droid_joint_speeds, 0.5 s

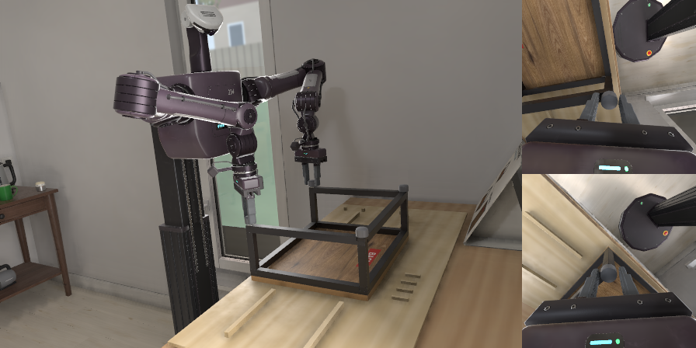R joints 107 59 -117 135 -74 -3 115, 331 -209 197, 0 1 -100, -75 66 0, 36. L joints 112 56 -124 135 -71 -2 -119, 327 209 195, -1 0 -100, -97 25 1, 36. Torso joints 857. Base. Camera 996 -1176 564, -53 83 -21, 85 52 -9

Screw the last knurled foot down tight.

[0.12, -0.04, -0.12, 0.00, 0.05, 0.06, -1.95, 0.67, -0.07, 0.03, 0.09, 0.00, -0.06, 0.00, 1.95, 0.67, -0.004, 0.000, 0.000, 0.000]
